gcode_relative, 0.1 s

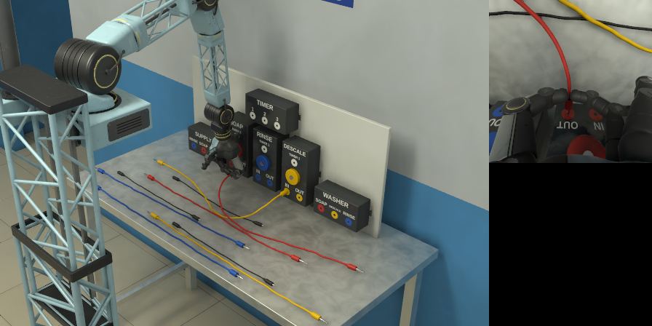R 683 102 68, 18 -1 -98, 1 100 -1, 1, tips 0 -15 158, 30 118 163, 0 9 161, -30 118 163. Camera -898 -1564 1382, 62 62 -48, 71 -71 0

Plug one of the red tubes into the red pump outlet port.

G91 G1 X4.3 Y-0.1 Z1.7 A0.0 B-2.1 C1.0 S0.5
M100 (ring) 0.0 -1.0 1.0
